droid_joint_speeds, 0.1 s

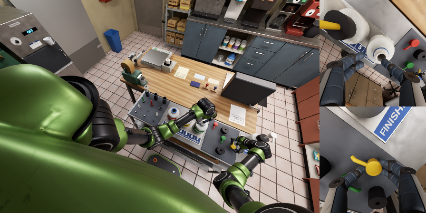R joints 31 12 74 36 -76 101, 514 -414 32, -4 -3 -100, -74 -67 5, 28, tips 0 -22 145, 12 23 147, -12 23 147. L joints -34 17 93 14 -76 158, 512 -100 193, -4 4 -100, 54 -84 -5, 38, tips 0 28 145, 12 -27 147, -12 -27 146. Torso joints 832. Base. Camera 94 29 933, 44 24 -86, 48 -88 0

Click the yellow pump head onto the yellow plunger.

[-0.14, -0.12, 0.57, -0.02, -0.50, 0.11, 0.90, 0.000, 0.000, 0.000, 0.000, -0.003, -0.012, 0.000, 0.000, 0.000, 0.27, -0.55, 0.60, 0.15, -0.12, -0.23, 0.69, 0.000, 0.000, 0.000, 0.000, 0.000, 0.000, 0.000, 0.000, 0.000, 0.000, 0.000, 0.000, 0.00]
